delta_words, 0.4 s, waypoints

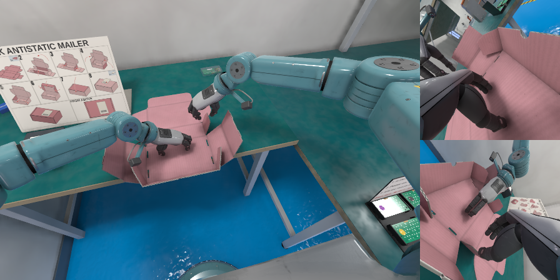R -17 440 463, 0 95 32, -98 5 -17, 31, tips 15 23 125, 21 68 125, 4 69 125. L -126 530 375, -4 98 21, -95 3 -32, 71, tips 15 -3 124, 21 -89 126, 4 -89 125. Base. Head -14 52. Camera 548, 0 78 62, 100 0 0

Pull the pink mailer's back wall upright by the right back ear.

R left 2 down 38 away 39 tipnear 5 tipright 5 close 7t500503500i500498500m500499500 L left 2 down 12 near 1 tipaway 0 close 2t501498500i500500500m500500500 B500500500
